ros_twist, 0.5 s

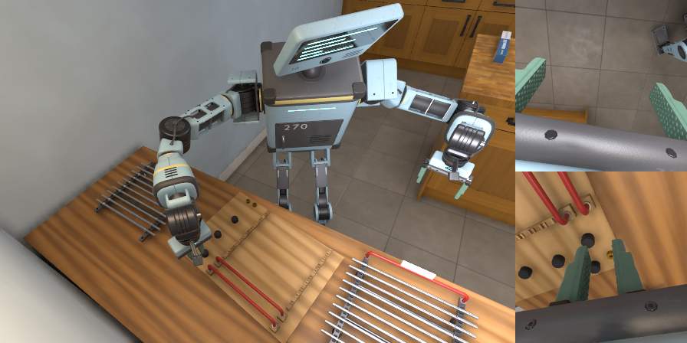R 598 -402 960, -11 -9 -99, 62 -79 0, 24. L 399 402 980, -1 0 -100, -64 -76 1, 110. Base. Camera 1042 -151 1754, -70 -5 -71, 0 100 -8

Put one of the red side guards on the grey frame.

right_twist: {linear: {x: 0.000, y: 0.000, z: 0.000}, angular: {x: 0.00, y: 0.00, z: 0.00}}
right_gripper: {position: 0.024}
left_twist: {linear: {x: 0.000, y: 0.000, z: 0.000}, angular: {x: 0.00, y: 0.00, z: 0.00}}
left_gripper: {position: 0.110}
cmd_vel: {linear: {x: -0.015, y: -0.029}, angular: {z: 0.390}}
